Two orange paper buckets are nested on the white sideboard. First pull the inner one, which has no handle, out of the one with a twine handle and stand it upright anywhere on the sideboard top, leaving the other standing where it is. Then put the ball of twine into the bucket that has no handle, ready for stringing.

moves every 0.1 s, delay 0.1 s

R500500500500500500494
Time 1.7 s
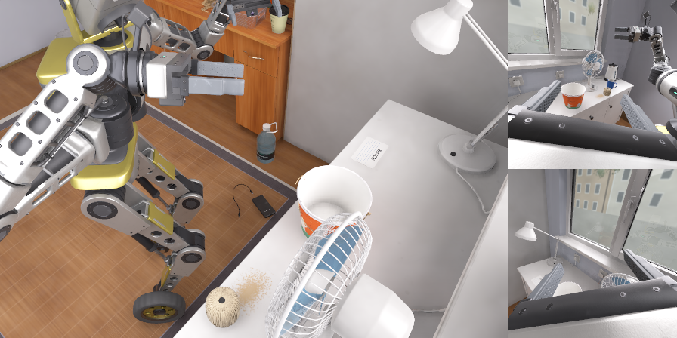C547 R499583371600507501503462408110e399619331 L505618490519507402402511482110e455673554

R503506500501501502500
R508514500502502504484
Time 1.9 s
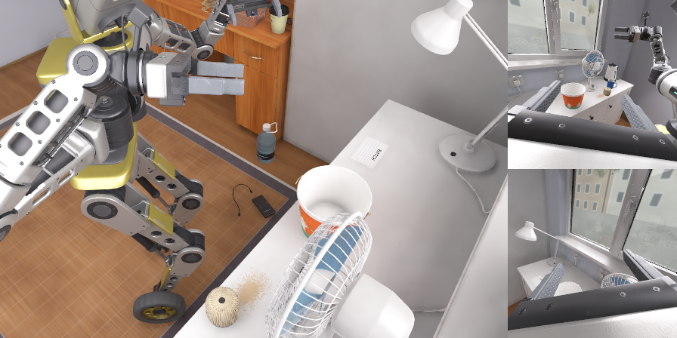C547 R499583371600507500503462408104e399619331 L505618490519507402402511482110e455673554

R516526500504503508500
R522536500505504511487
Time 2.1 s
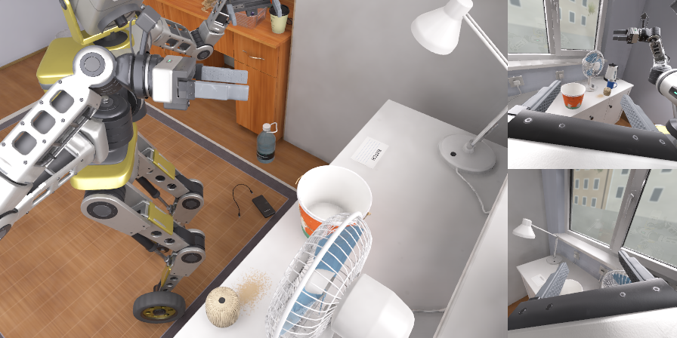C547 R501587371599511499503464407092e399618331 L505618491519507402402511482110e455673554

R525543501506506513500
R526546501507506514489
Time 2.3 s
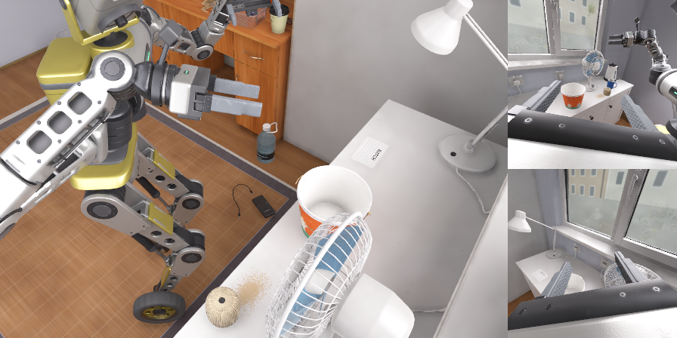C547 R507596372598520496503468405079e403615330 L505618491519507402402511482110e455673554

R527548501507506514500
R527548500507507514491
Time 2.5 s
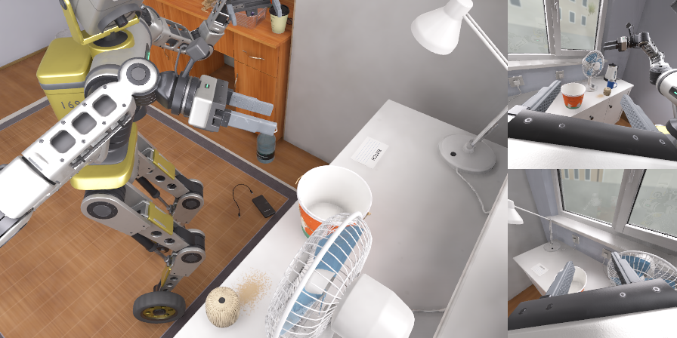C547 R513606372595531493502473404068e409612329 L505618491519507402402511482110e455673554

R527547501507507515500
R527547501507506515491
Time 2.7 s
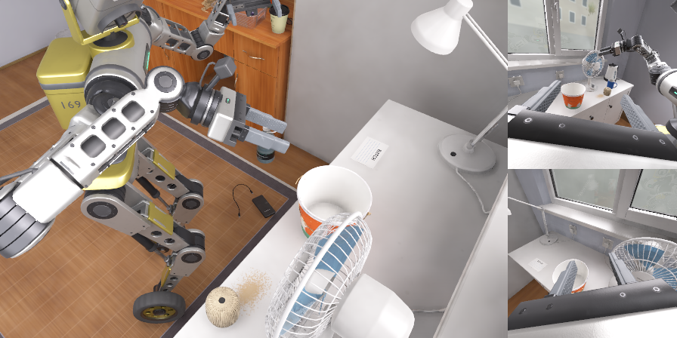C547 R518617372590542490499478402059e419612327 L505618491519507402402511482110e455673554

R526548501507506514500
R526547501507506514493
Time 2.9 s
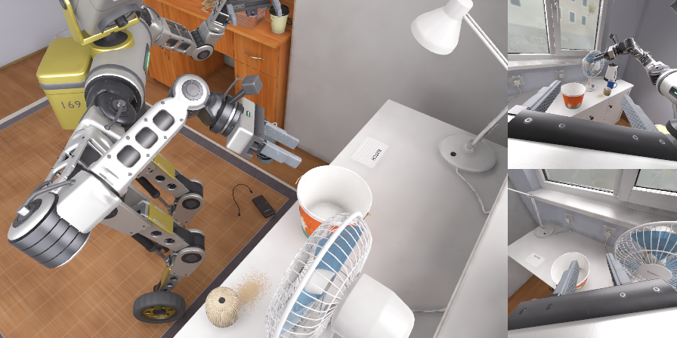C547 R524627372585552488497483402050e431616325 L505618491519507402402511482110e455673554

R526547501507506515500
R526548502507506515494
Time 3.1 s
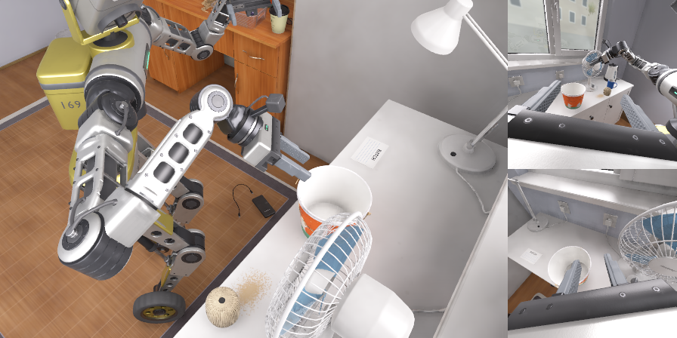C547 R530637373578562488494488401043e443627326 L505618491519507402402511482110e455673554

R525547503507506514500
R525546503507507514496
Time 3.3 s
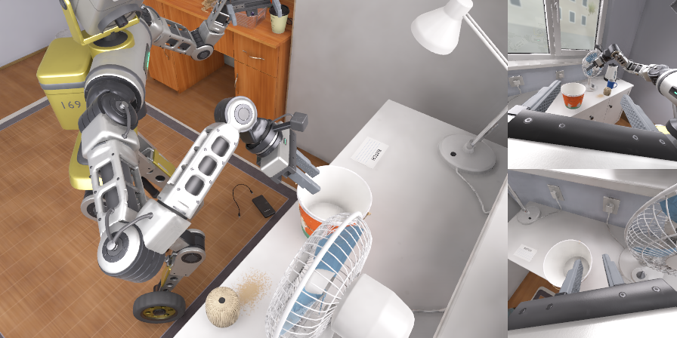C547 R536648373570571488491492401037e453638329 L505618490519507402402511482110e455673554

R524544503506506514500
R523541503506505513500
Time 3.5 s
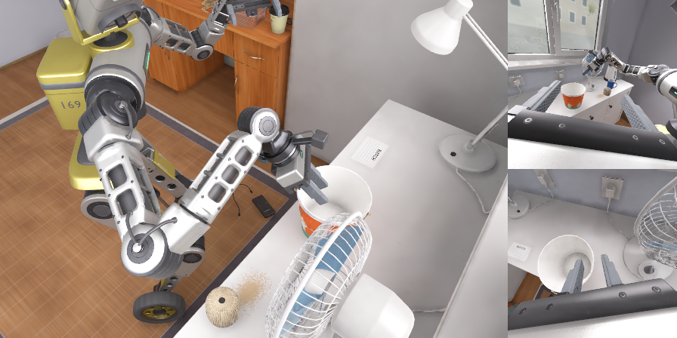C547 R541658374561578488486496401033e460645334 L505618491519507402402511482110e455673554

R518533502505505510500
R513523501503504507500
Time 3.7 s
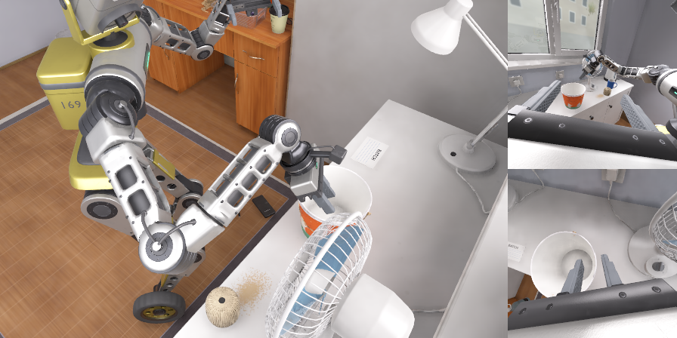C547 R546667375553584490483499401033e465650338 L505618491519507402402511482110e455673554

R507513501502502504500
hold
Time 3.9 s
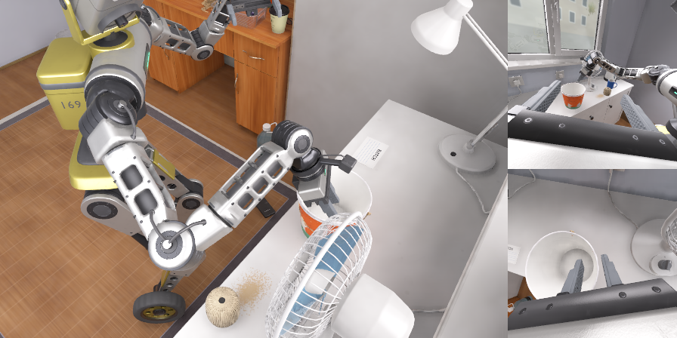C547 R548671375548587490480500402033e468652341 L505618491519507402402511482110e455673554

hold
hold
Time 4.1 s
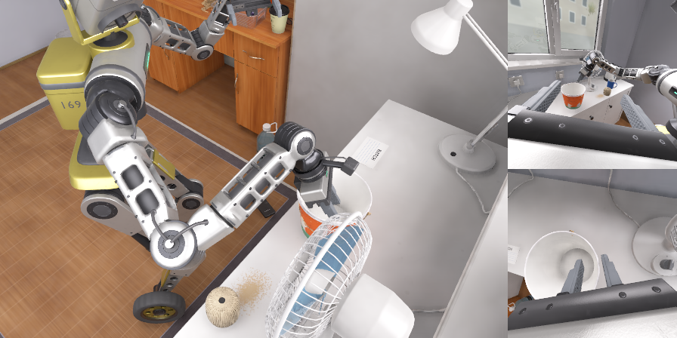C547 R549671375548587490480500402033e469652341 L505618491519507402402511482110e455673554

hold
R501509496500500500494
R501518493500500500493
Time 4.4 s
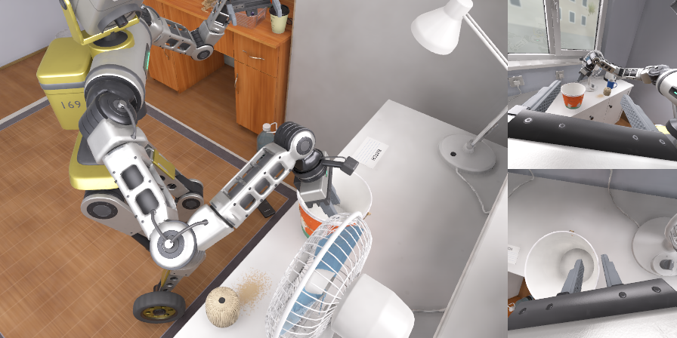C547 R549671375548587490480500402033e469652341 L505618491519507402402511482110e455673554

R500521494
R500517497
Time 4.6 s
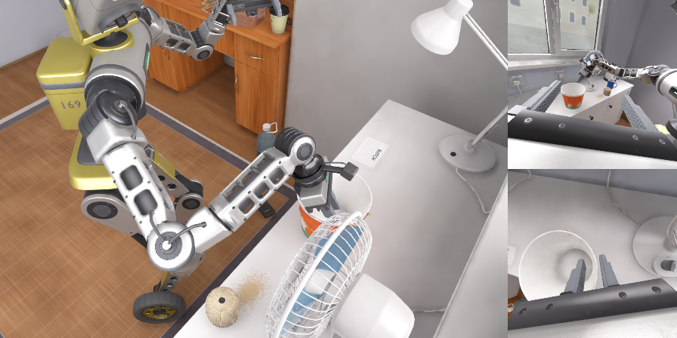C547 R549675373548587490480500402026e467653340 L505618491519507402402511482110e455673554

R500510499
hold
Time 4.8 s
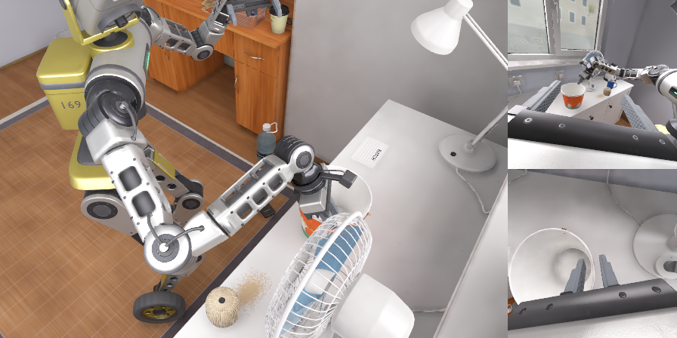C547 R549679373548587491480500402026e466654340 L505618491519507402402511482110e455673554

hold
R500500501500500500492
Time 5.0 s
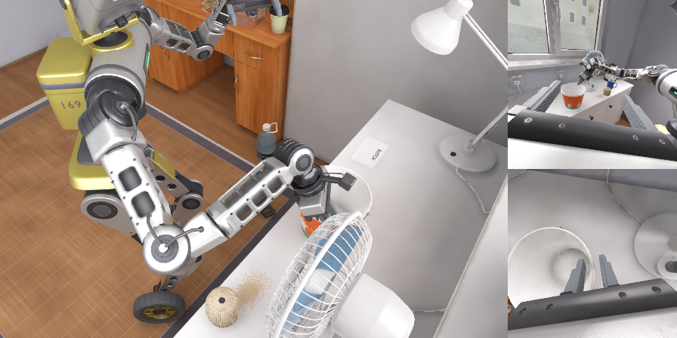C547 R549680373548587490480500402026e465654340 L505618490519507402402511482110e455673554

hold
R500500500
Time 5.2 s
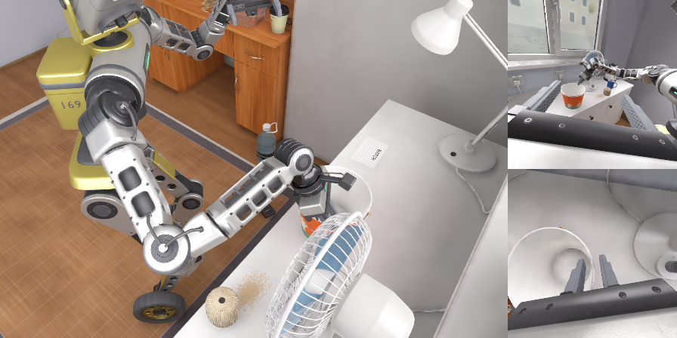C547 R549680373548587490480500402021e465654340 L505618491519507402402511482110e455673554

hold
R500500500500500500482
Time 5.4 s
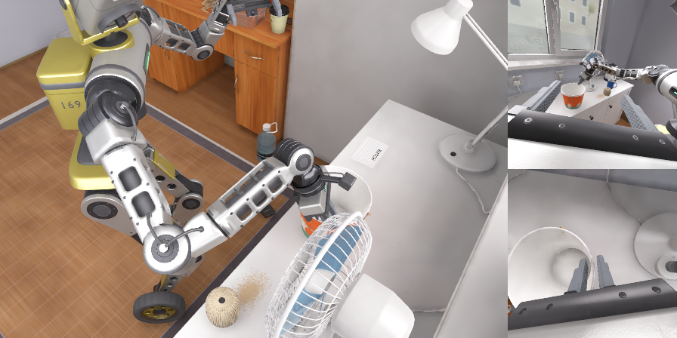C547 R549680373548587490480500402018e466654340 L505618491519507402402511482110e455673554

R500500500
hold
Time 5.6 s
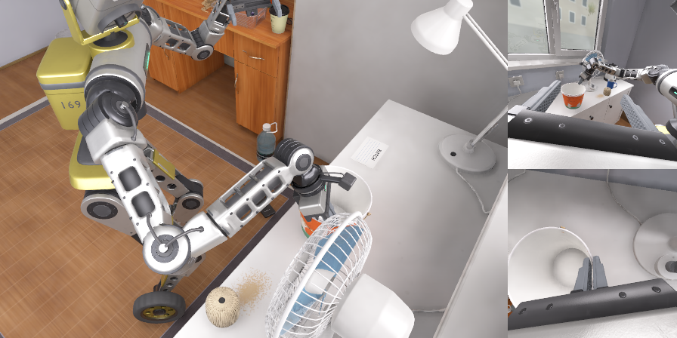C547 R549680373548587490480500402003e466654340 L505618491519507402402511482110e455673554

hold
R500498500502500499500
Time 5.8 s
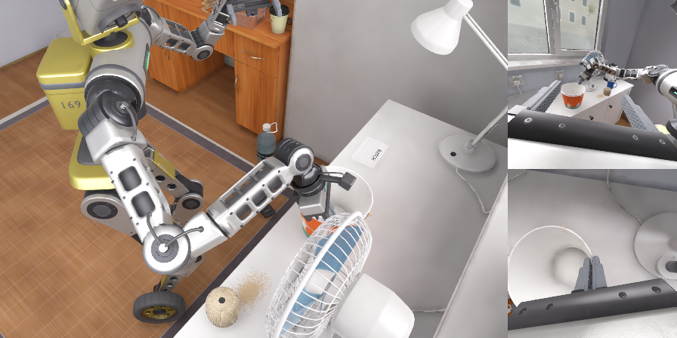C547 R549680373548587491480500402003e466654340 L505618491519507402402511482110e455673554

R501495500505500498500
R501493500507500498500
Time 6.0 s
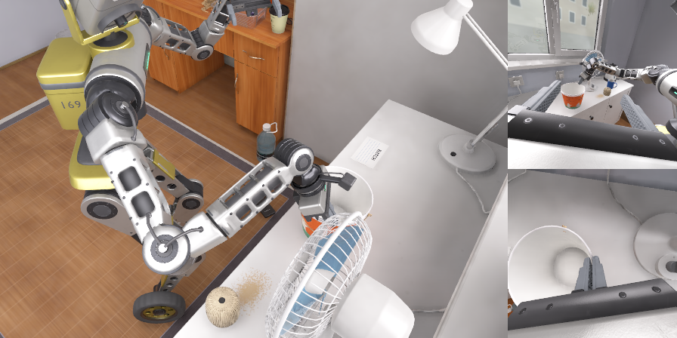C547 R549680373548587492481501402003e465654339 L505618491519507402402511482110e455673554

R500491500508500499500
R500483500506500499500
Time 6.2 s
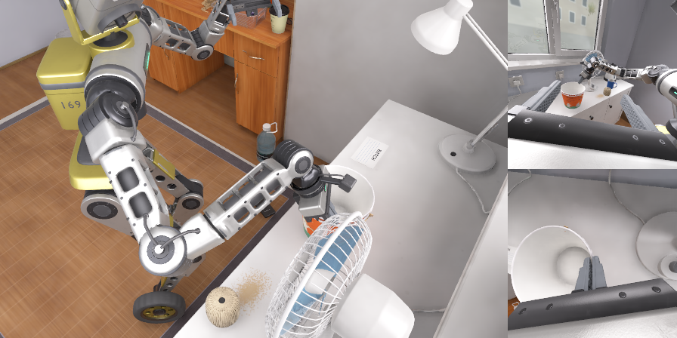C547 R549678373550587496481507402003e464653338 L505618491519507402402511482110e455673554

R500476500
R500477500
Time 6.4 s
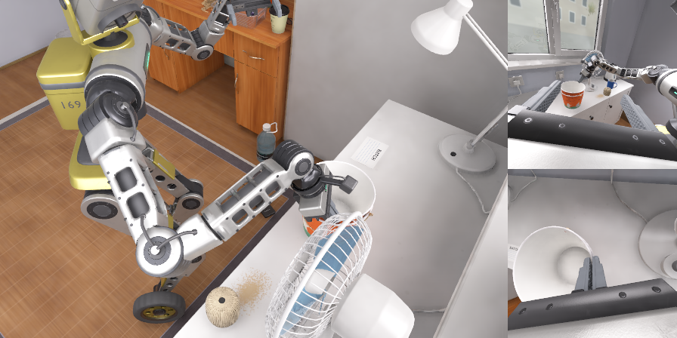C547 R549675373550587500481512403003e463652338 L505618490519507402402511482110e455673554

R500483500
R500491500
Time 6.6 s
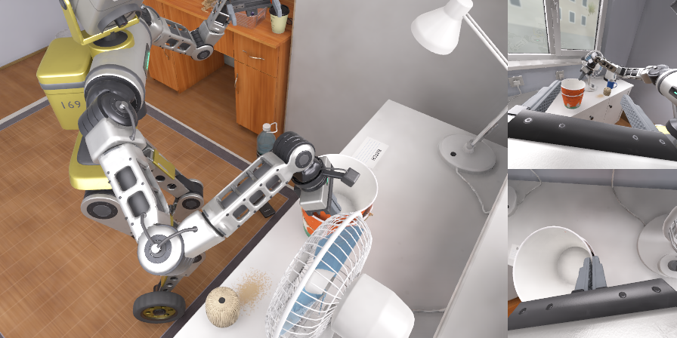C547 R549670373550586501481512403003e465651338 L505618491519507402402511482110e455673554

hold
hold
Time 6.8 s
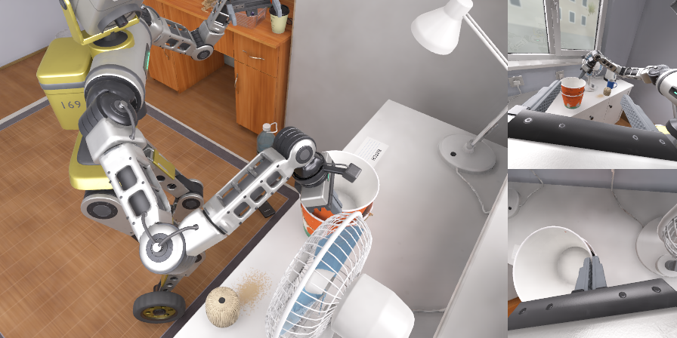C547 R549667373550586501481512403003e466650338 L505618490519507402402511482110e455673554

R500490500
R499478500
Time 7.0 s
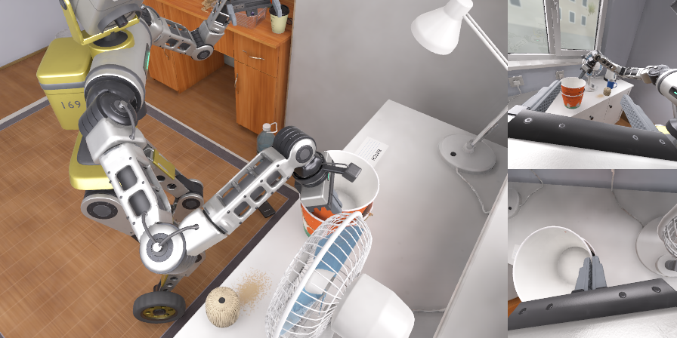C547 R549667373550586501481512403003e466650338 L505618491519507402402511482110e455673554

R499464501499500501500
R501455503498500501500
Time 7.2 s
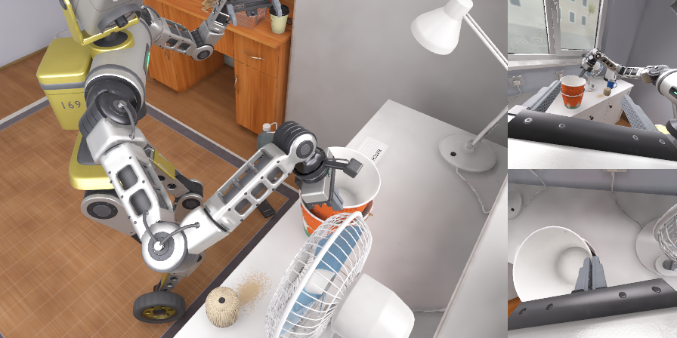C547 R549663373550586501481512403003e467649339 L505618490519507402402511482110e455673554

R507453510498498501500e528478514
R515457518498496501500e529471516
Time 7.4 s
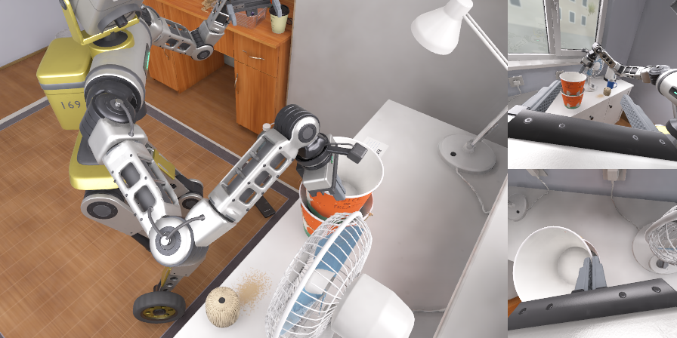C547 R549653373549587499481510402003e472646341 L505618490519507402402511482110e455673554

R525470527499494500500e531473522
R533483535500493500500e531484529
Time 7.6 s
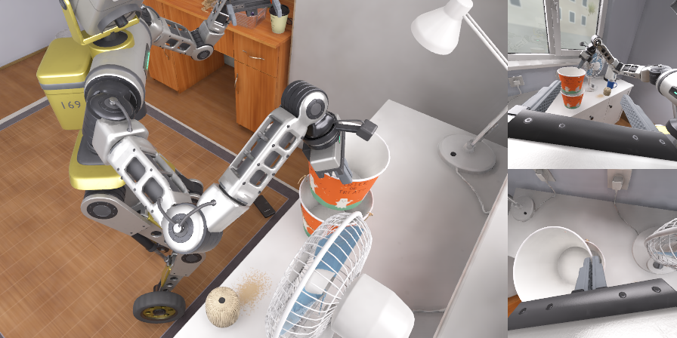C547 R552644377548587500483509402003e478640345 L505618490519507402402511482110e455673554

R538494539500492499500e531490534
R539498540500491499500
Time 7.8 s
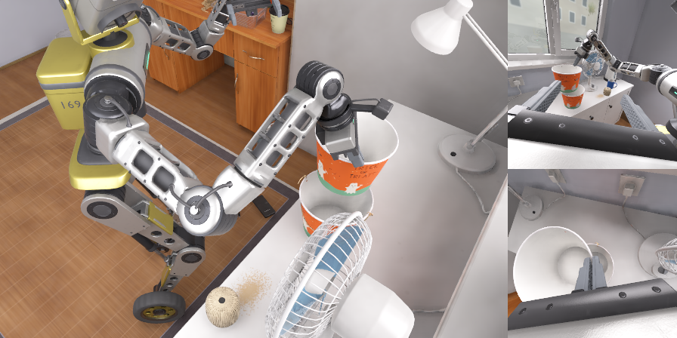C547 R558640384548588502489508401003e485636351 L505617490519507402402511482110e455673554

R538501539500491499500
R538504538500491499500
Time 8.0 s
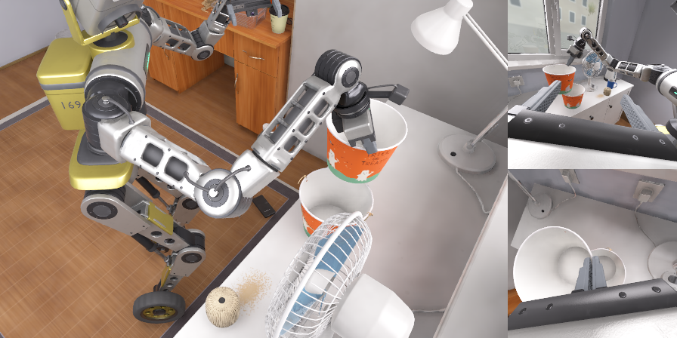C547 R567639393548588505495508400003e492634359 L505618490519507402402511482110e455673554

R535515535500492499500
R530527531500494499500
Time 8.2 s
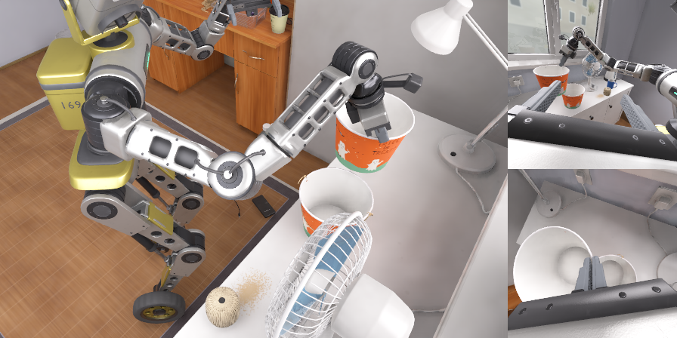C547 R575640402547588508502508400003e496631367 L505617490519507402402511482110e455673554

R519541519500496499500
R509551509
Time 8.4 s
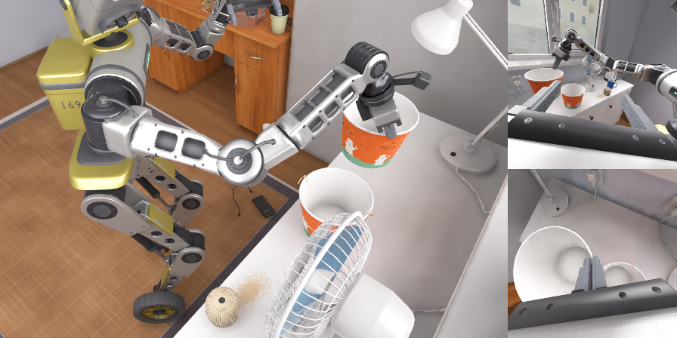C547 R581645409547588510507508401003e499632374 L505618491519507402402511482110e455673554

R503555502
R501554500
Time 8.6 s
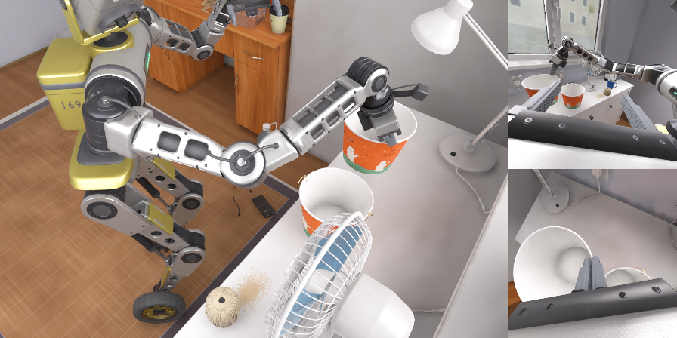C547 R583656411547588511508508401003e499637375 L505618491519507402402511482110e455673554

R500549500
R500542500
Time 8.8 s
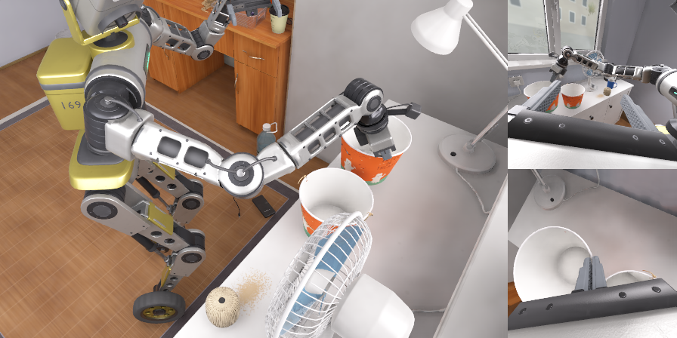C547 R584667411547587511508508401003e497643373 L505618491519507402402511482110e455673554

R500529500
R499518500
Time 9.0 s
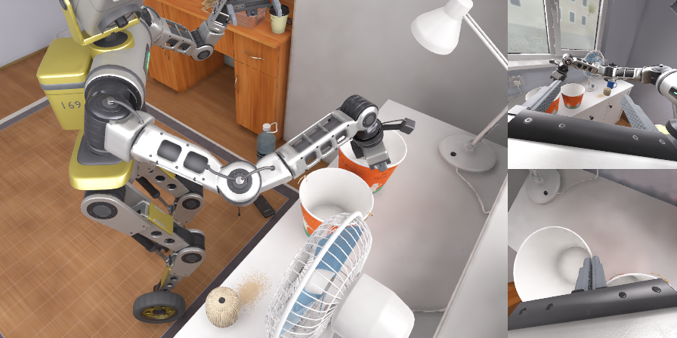C547 R584677411547587511508508401003e496647373 L505618491519507402402511482110e455673554

R499508500
hold
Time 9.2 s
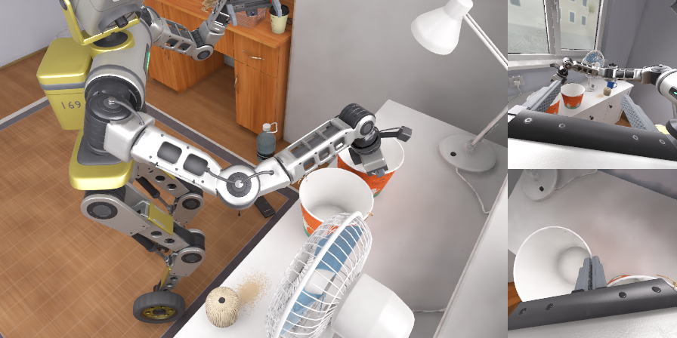C547 R584681411547587511508508401003e495649372 L505618491519507402402511482110e455673554

hold
R500501500500499500527
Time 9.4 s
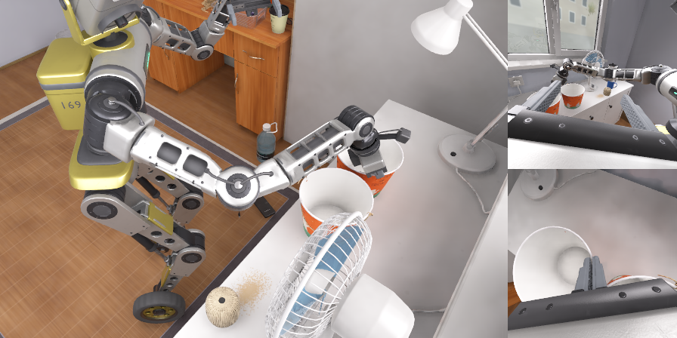C547 R584682411548587511508508401003e495649372 L505618491519507402402511482110e455673554

hold
hold
